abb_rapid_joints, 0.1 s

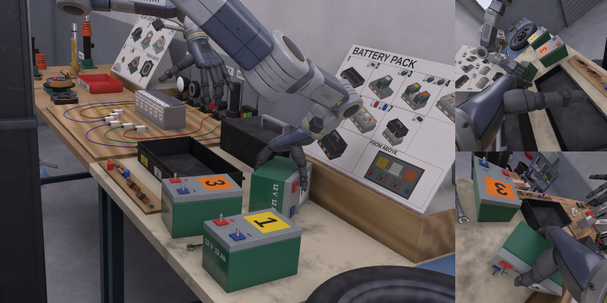R joints 3 52 -66 30 86 -83 -118, 468 -30 72, -1 1 -100, -70 72 1, 95, tips 19 -8 123, 20 104 123, 2 100 126, -14 99 122, -34 99 105. L joints 85 63 -102 101 96 -69 -70, 364 248 214, 0 0 -100, -14 99 0, 85, tips 105 -3 84, 25 -102 126, -3 -104 130, -13 -96 124, -36 -116 93. Torso joints 733. Base. Camera -116 -1052 534, 38 87 -32, 92 -38 6
T_ROB_R: MoveAbsJ [3.4,51.6,-65.7,30.0,86.2,-82.8,-117.6], vmax, fine, tool0;
T_ROB_R: g_MoveTo 95.2;
T_ROB_R: Set_thumb [18.6,-8.5,123.4];
T_ROB_R: Set_index [19.7,103.8,122.5];
T_ROB_R: Set_middle [2.2,99.7,125.9];
T_ROB_R: Set_ring [-14.0,98.8,122.0];
T_ROB_R: Set_little [-34.0,99.2,104.6];
T_ROB_L: MoveAbsJ [85.4,62.9,-101.8,101.1,95.5,-69.1,-70.4], vmax, fine, tool0;
T_ROB_L: g_MoveTo 85.0;
T_ROB_L: Set_thumb [104.9,-3.0,83.6];
T_ROB_L: Set_index [25.1,-101.9,125.6];
T_ROB_L: Set_middle [-3.3,-104.1,129.7];
T_ROB_L: Set_ring [-12.5,-96.4,124.3];
T_ROB_L: Set_little [-36.4,-116.2,93.0];
Set_torso [733.3];
Set_base [0.0,0.0,0.0];

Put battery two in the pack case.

T_ROB_R: MoveAbsJ [5.1,51.5,-66.2,33.5,85.4,-82.8,-114.5], vmax, fine, tool0;
T_ROB_R: g_MoveTo 80.2;
T_ROB_R: Set_thumb [15.1,27.3,125.3];
T_ROB_R: Set_index [21.1,91.8,125.3];
T_ROB_R: Set_middle [3.9,84.6,125.4];
T_ROB_R: Set_ring [-12.5,88.4,122.7];
T_ROB_R: Set_little [-36.5,84.8,109.6];
T_ROB_L: MoveAbsJ [85.7,62.8,-102.0,101.3,95.5,-69.0,-70.5], vmax, fine, tool0;
T_ROB_L: g_MoveTo 83.1;
T_ROB_L: Set_thumb [105.1,-2.9,83.7];
T_ROB_L: Set_index [24.5,-102.1,125.1];
T_ROB_L: Set_middle [-6.8,-99.9,130.2];
T_ROB_L: Set_ring [-8.6,-99.8,122.9];
T_ROB_L: Set_little [-36.5,-116.3,93.1];
Set_base [0.2,-0.1,0.0];
